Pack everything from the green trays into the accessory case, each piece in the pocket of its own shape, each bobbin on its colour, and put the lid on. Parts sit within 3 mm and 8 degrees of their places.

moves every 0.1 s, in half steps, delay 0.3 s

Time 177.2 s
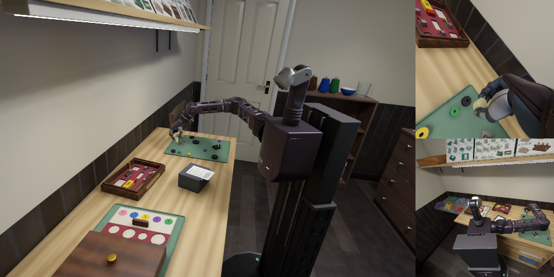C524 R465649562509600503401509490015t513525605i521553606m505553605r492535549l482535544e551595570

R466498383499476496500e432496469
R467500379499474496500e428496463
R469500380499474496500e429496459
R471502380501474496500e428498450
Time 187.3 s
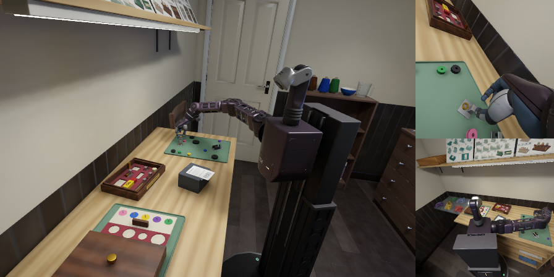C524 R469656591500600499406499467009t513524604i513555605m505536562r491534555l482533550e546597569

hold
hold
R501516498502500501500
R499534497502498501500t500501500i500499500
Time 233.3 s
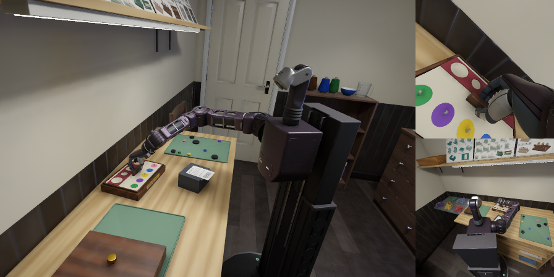C524 R429656484496600502404496527017t512525604i520554606m506554605r491535551l482534546e499598526

hold
hold
Rt500499500i500502500
Rt500491502i499511502m499495497
Rt500479502i498523502m499483480
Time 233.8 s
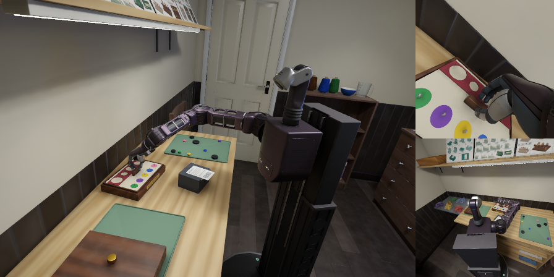C524 R429653484496600502404496527017t512524604i520554606m505554605r492534556l482533549e499597526

Rt500471500i495529499m500482465
Rt500473497i495524496m501489467
Ri494513496m501499478l500500501
Rm500500490
Ri498503499m500500495
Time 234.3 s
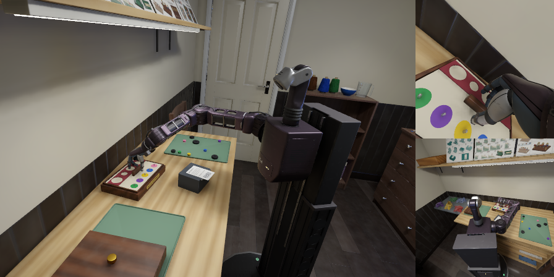C524 R429653484496600502404496527038t512507607i518576608m504538586r492534556l482533549e499597526

hold
hold
hold
R508492520t500516501i500488501
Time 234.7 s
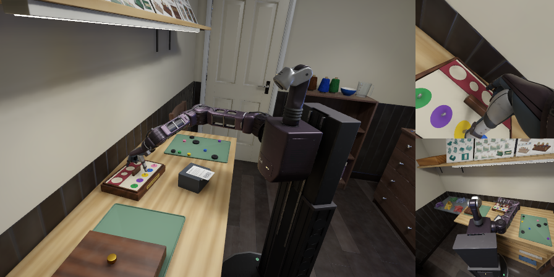C524 R429653484496600502404496527059t512490603i513587605m505536564r492534556l482533550e499597526

R517488544500498500500
R527486575501494498500i500488501
R537490595501490498500t500503500l501500499
R542494607501490498500t501511500i501487500m500500498r500500498l501500498
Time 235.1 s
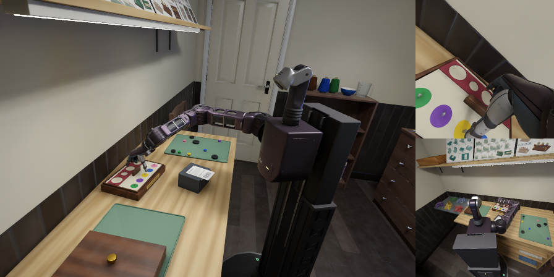C524 R429653485496600502404496527057t512492604i513586605m505537563r492534556l482533550e500597527

R541498609500490500500t500505500i500497500m500500499r500500499l501500500
R541498609498490499500t501512500i501492500m500500498r500500498l500500499e570492581
R544498608499492497500t500495500i500505500m500500501r500500501l500500501
R546498608499492497500
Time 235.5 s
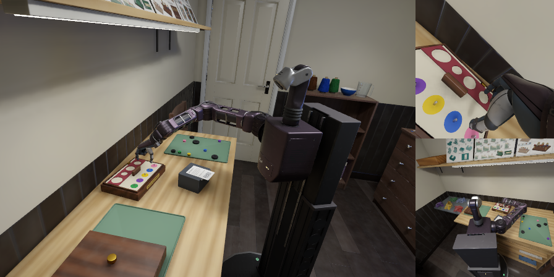C524 R436651502497600502402496521036t512506605i513572606m505537562r492534555l482533550e509596542

R547500609501492498500i499505500
R551498606501490498500
R554498603501490498500
R558498602500492500500
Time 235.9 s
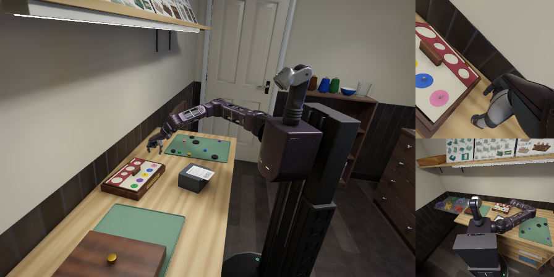C524 R444651524497600501401497515032t513509605i513571606m505536562r492534555l482533550e524595557

R561498601500492500500
R563498600499492497500
R564498598499490497500
R567500595501490498500
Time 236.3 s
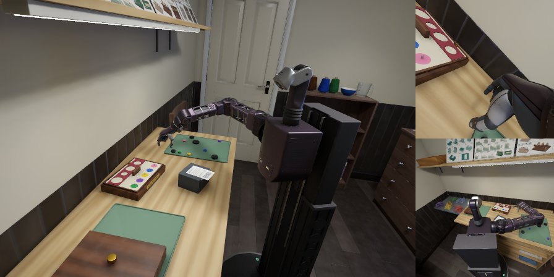C524 R454651545498600501400498509036t513506605i512573606m505537562r492534556l482533550e541595567

R570498593501490498500e575508511
R572498592501492498500
R573498590500492500500
R575500589501490498500
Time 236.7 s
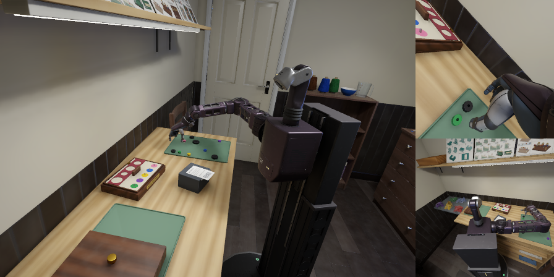C524 R467651565499600501400499503036t513506605i512573606m505537562r492534556l482533550e557596572

R574502588501490498500
R570510587501490498500
R562518578501490498500e520522498
R543526553
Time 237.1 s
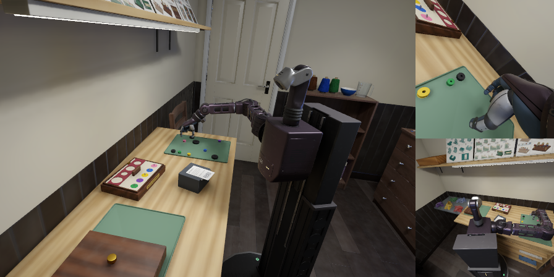C524 R482651583499600500400499497036t513506605i512573606m505537562r492534556l482533550e570597573

R521530524501496498500
R507526504
R501514498
R499506497
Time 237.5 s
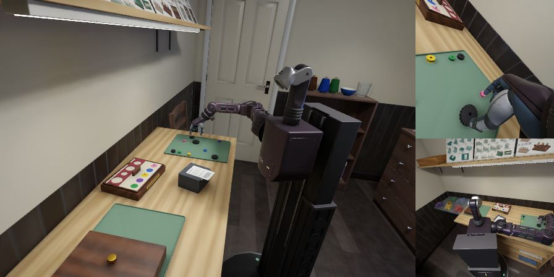C524 R494654598500600500400500491036t513506605i512573606m505537562r492534556l482533550e575600572

hold
R499500497
hold
hold
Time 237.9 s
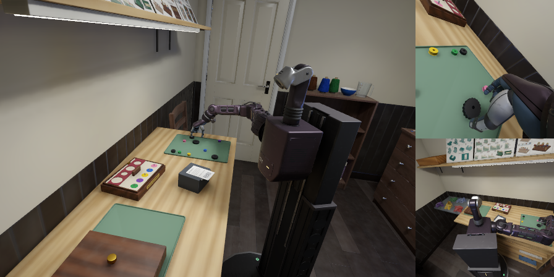C524 R495658599501600500400501490036t513506605i512573606m505537562r492534556l482533550e575601572

hold
hold
R497500495
hold
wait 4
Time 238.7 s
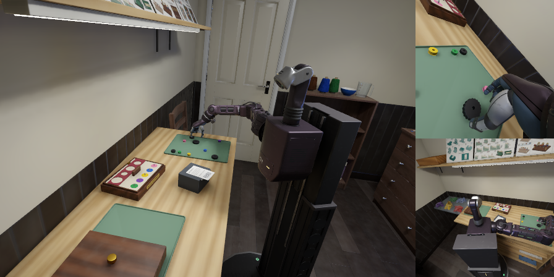C524 R495658599501600500400501490036t513506605i512573606m505537562r492534556l482533550e575601572

hold
R498516499
R496534499499500502500t500503500i500497500
R496544499t500504500
R498538499t500503500
R501524498t500503500i501498500
Rt500508499i501493499m500500498r500500498l500500498
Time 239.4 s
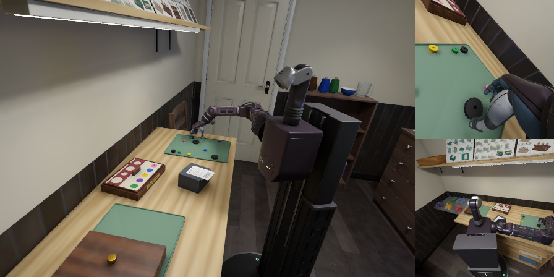C524 R494661599500600500401500490036t513506605i512572606m505537562r492534556l482533550e574602572

Rt500502500i500498500m500500499r500500499l500499500
Rt500504500i500496500m500500501r500500501
Rt500501500m500500501r500500501l500500501
Rt500506499i500493499m500500499r500500499l500501499
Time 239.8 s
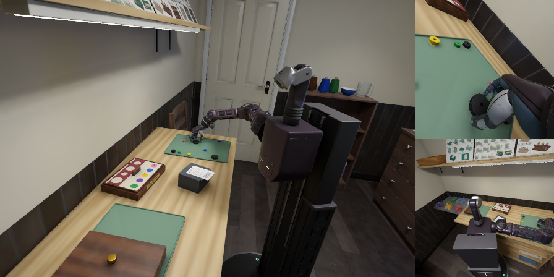C524 R494667599500600500400500490029t513511605i513568606m505537562r492534555l482533550e572603572

Rt500507499i500492499m500500497r500500497l501500498
R499494497t500508499i500492499l501500498
R499474497i501492499m500500497r500500498l501500498
R497450495t500508499m500500497r500500498l500500498
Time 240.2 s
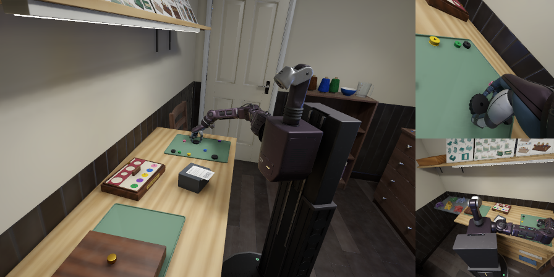C524 R494667599500600500400500490026t513513604i513566605m505537562r492534555l482533550e572603572

R489426482r500500498l500500498
R474416464m500500497r500500498l500500498
R453430440
R436454421
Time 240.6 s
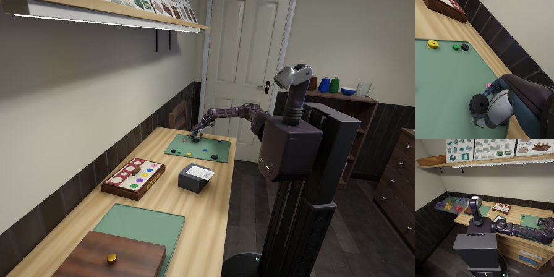C524 R494662599500600500401500490025t513513604i513565605m505537558r492534552l483533547e573602572

R427478410m500501498r500501498l500501499
R425492405
R426498405e438498496
R425498405
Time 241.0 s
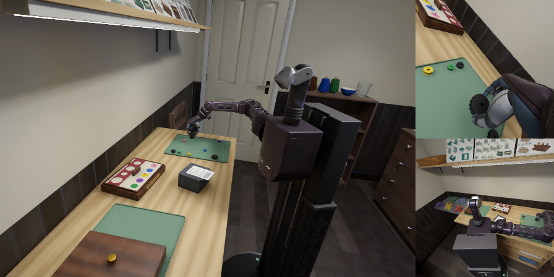C524 R486649589500600500400500490024t513514604i513565605m505537555r492533550l482533545e571598573

R425498405
R427498403
R430498402t501508499r500501499l500501499
R430498402
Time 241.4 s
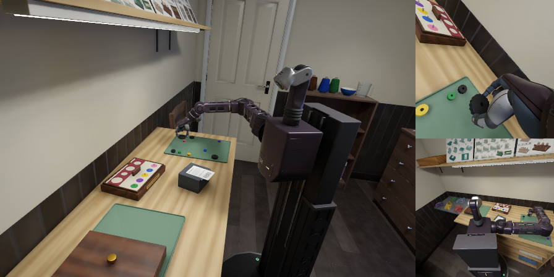C524 R471648571500600500400500490025t513514604i513565605m505538554r492534549l482534544e560596572

R432500401
R435500400
R437498398e421494460
R440498397e419492453
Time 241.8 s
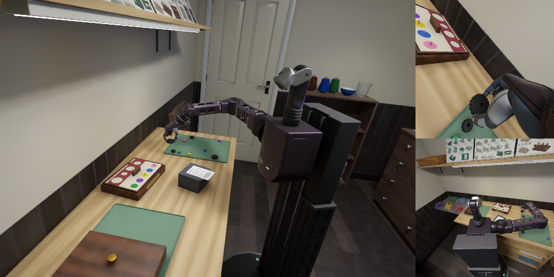C524 R456648553500600500400500490025t513514604i513565605m505538554r492535548l482535544e545595568

R440498395e421494448
R443500394e424498438
R445498395e427496435
R450498392
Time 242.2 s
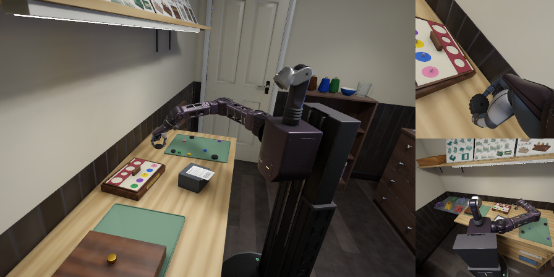C524 R443648533500600500400500490025t513514604i513565605m505538554r492535548l482535544e528594560

R453496391
R454498392
R454498392
R455500390
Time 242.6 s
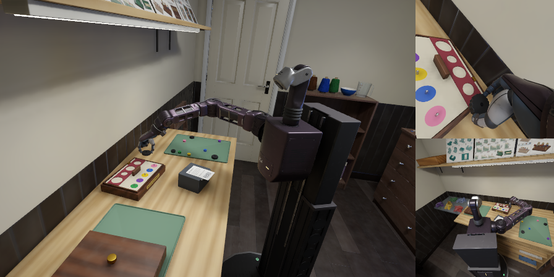C524 R432648512500600500400500490025t513514604i513565605m505538554r492535548l482535544e513594548

R455498390e450500399
R457500390
R459506395
R463516403
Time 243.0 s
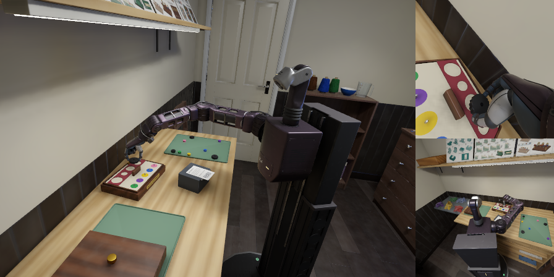C524 R422648491500600500401500490025t513514604i513565605m505538554r492535548l482535544e502595531

R476528435
R488530468
R498524493
R501512498
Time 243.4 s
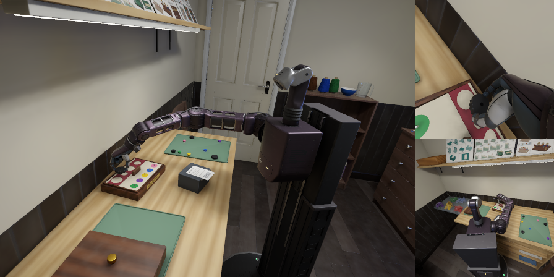C524 R414650471501600500400501490025t513514604i513565605m505538554r492535548l482535544e494597508

R503506499
hold
R503500499
hold
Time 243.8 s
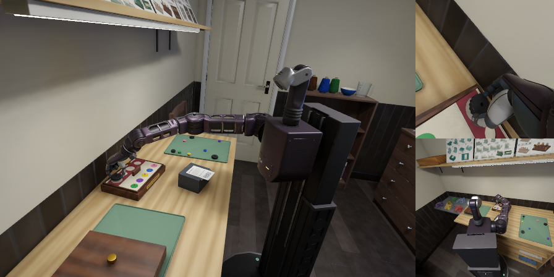C524 R412655467500600500400500490025t513514604i513565605m505538554r492535548l482535544e494600502

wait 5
R504498499
hold
R504498499
hold
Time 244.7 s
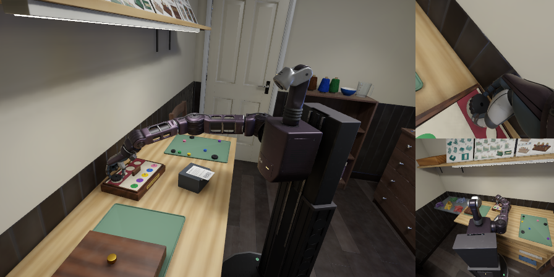C524 R412655467500600500400500490025t513514604i513565605m505538554r492535548l482535544e494601502

hold
R504500499500498500500
hold
R504502499
R503504499
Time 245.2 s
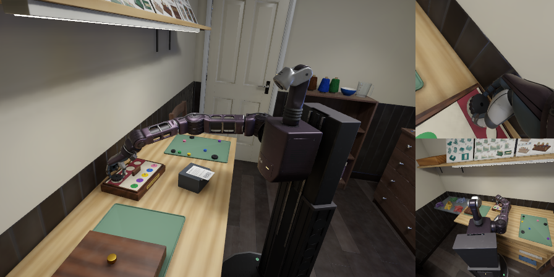C524 R412655467500600500400500490025t513514604i513565605m505538554r492535548l482535544e494601502

R503506499
R503504499
R503502499
R502502501
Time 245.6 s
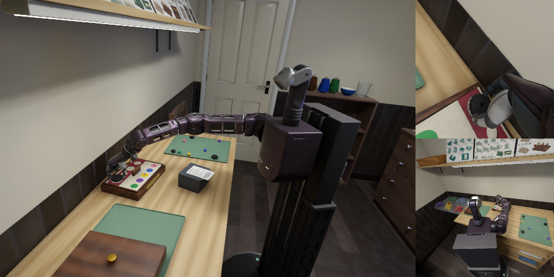C524 R412656467500600500401500489025t513514604i513565605m505538554r492535548l482535544e494601503

hold
hold
hold
Rt500504500i500496500
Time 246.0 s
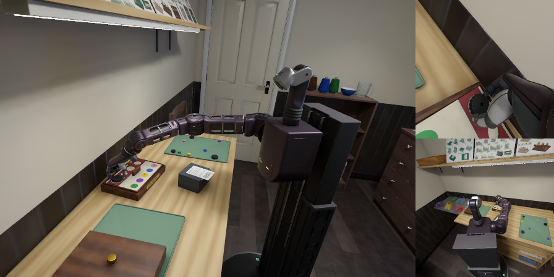C524 R412657467500600500401500489025t513514604i513565605m505538554r492535548l482535544e494602502

Rt499500500i500499500
Rt500498500i500502500
Rt500496500i500504500
Rt500496500i500504500
Rm500500501r500500501l500500501
Ri500502500m500499504r500498502l500500502
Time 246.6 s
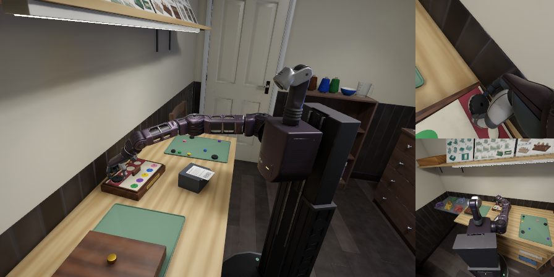C524 R412657467500600500401500489027t513512604i513566605m505538554r492535548l482535544e494602502

Rm500499506r500499505l500498504
R504486499m500499506l500499503
R508464503m500500505r500500503
R524446517500498500500t500501500i500499500r500500502l500500501
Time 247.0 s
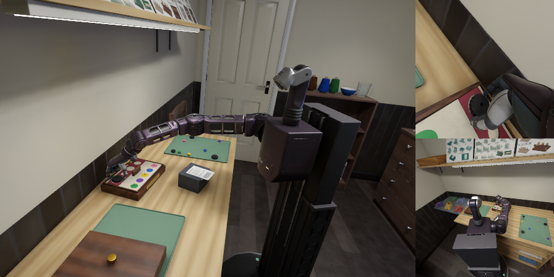C524 R412657467500600500401500489032t512509604i513570605m505537555r492535549l482535544e494602502

R552442539500494500500r500500503l501499503e515454598
R581456561500492500500e529458626
R596476573500494500500l500500501e544470631
R600490574501494498500l500500501e554484622
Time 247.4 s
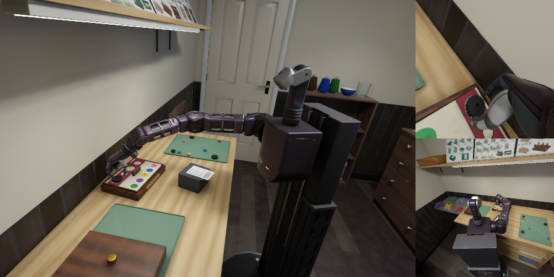C524 R414652468500600500401500489032t512508604i513570605m505536562r492534553l482534547e494598507

R600498572501494498500e561490612
R600500572499494497500
R600500574499494497500
R600500574501494498500
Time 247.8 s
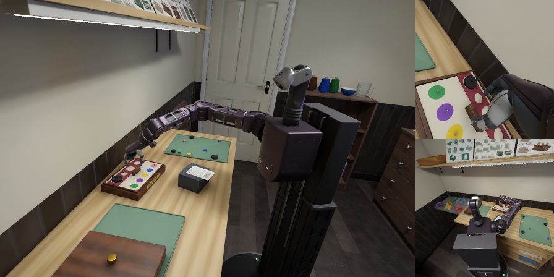C524 R430646481499600500401499484031t513509604i513569605m505537562r492534556l482533550e502592531

R601500575501494498500
R600498574501494498500
R600500574501494498500
R600500574501494498500
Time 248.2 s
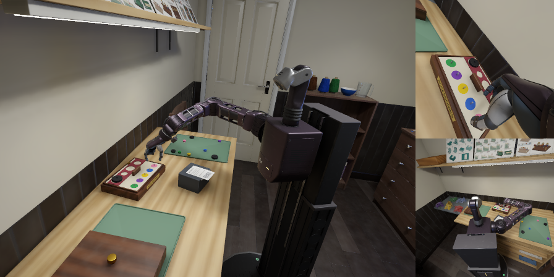C524 R449646496499600500402499481031t513509604i513569605m505537562r492534556l482533550e517592551

R599502576501494498500
R599500576501492498500
R600500574
R600500574501494498500e641520520
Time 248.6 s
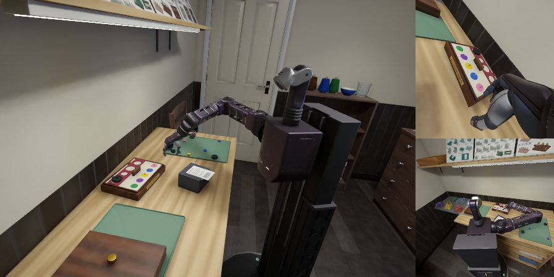C524 R468646510499600500403499477031t513509604i513569605m505537562r492534556l482533550e537594565

R600500574499494497500
R598502573499492497500
R598502573501494498500
R596502573501494498500e638508473
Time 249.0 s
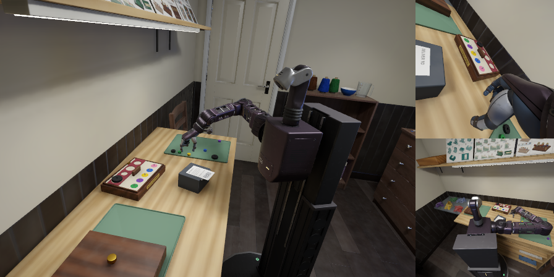C524 R488646525499600501404499473031t513509604i513569605m505537562r492534556l482533550e564597573

R596504573501494498500e625508462
R590518571501494498500e612506458
R582538564501494498500e588508458
R560552546500494500500
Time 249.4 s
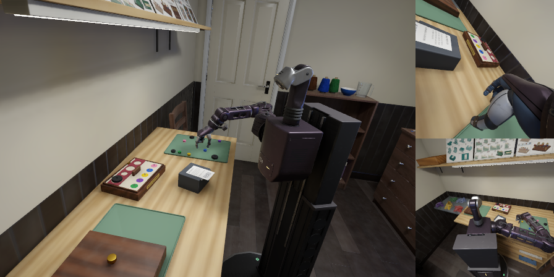C524 R507646540499600500405499469031t513509604i513569605m505537562r492534556l482533550e592599570

R530552523
R508540507501498498500
R500524500
R498510499
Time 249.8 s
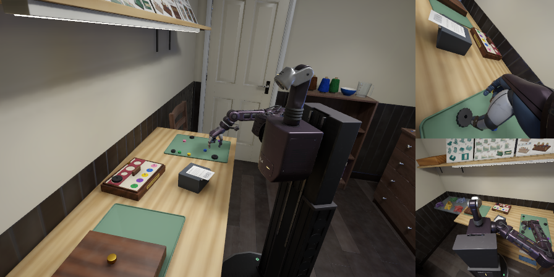C524 R523652552499600500406499465031t513509604i513569605m505537562r492534556l482533550e610601562

R499504497
hold
hold
hold
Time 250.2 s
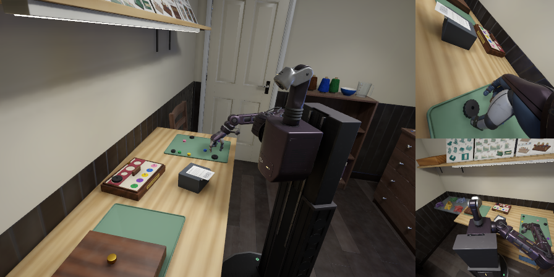C524 R524658553500600500407500464031t513509604i513569605m505537562r492534556l482533550e611603561

hold
hold
R495500496
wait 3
R497518497
